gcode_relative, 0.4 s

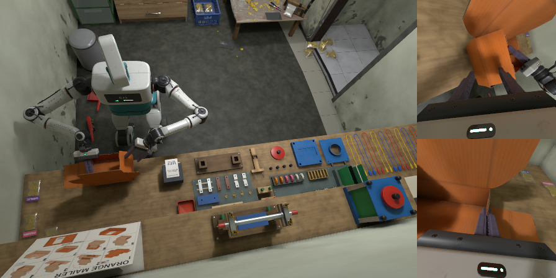R 562 -219 795, 81 6 -58, 7 -100 0, 3. L 482 32 861, 24 -63 -74, -10 -77 62, 72. Base. Camera 969 289 2326, -37 13 -92, 10 99 10

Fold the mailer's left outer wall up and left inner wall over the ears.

T1 G91 G1 X0.0 Y0.0 Z0.0 A0.0 B0.0 C0.0 S0.1
T2 G91 G1 X2.7 Y-25.1 Z-35.3 A12.2 B0.6 C3.3 S58.0
